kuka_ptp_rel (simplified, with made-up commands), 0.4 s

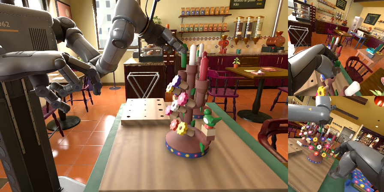R joints 11 70 -14 126 79 -31 5, 568 -181 267, 28 45 -84, 72 49 50, 60, tips 17 9 123, 27 85 125, 6 85 125, -13 40 67. L joints 50 4 -23 76 -39 -108 134, 703 172 345, 77 18 -61, 22 -98 -2, 11, tips 17 -33 123, 25 -60 125, 6 -60 124, -14 -42 56. Torso joints 712. Base. Camera 825 -409 369, -41 86 -31, 91 42 -2

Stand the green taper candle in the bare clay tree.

R: PTP_REL {A1 0.05, A2 -0.02, A3 -0.04, A4 -0.03, A5 -0.01, A6 -0.01, A7 0.00}
R: GRIP(59.6)
L: PTP_REL {A1 0.84, A2 -0.33, A3 -0.07, A4 -1.95, A5 0.53, A6 -0.99, A7 -1.79}
L: GRIP(0.2)
